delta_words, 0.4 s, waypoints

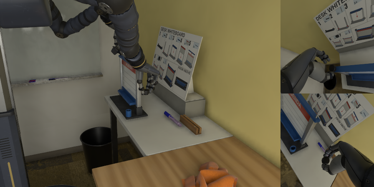R 24 387 1032, 0 100 0, 70 0 72, 19, tips 15 28 124, 24 62 126, 6 62 125, -10 43 56, -22 42 51. L -101 273 1405, 0 100 0, -70 0 -72, 37, tips 15 -21 125, 23 -73 126, 6 -72 126, -10 -40 66, -22 -39 60. Camera 571, 0 36 93, 100 0 0

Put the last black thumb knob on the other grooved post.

R left 17 up 89 away 83 ccw 7 close 15t502518495i499491497m500491496r500500500l501500500 L down 1t500500500r500500500l500501499
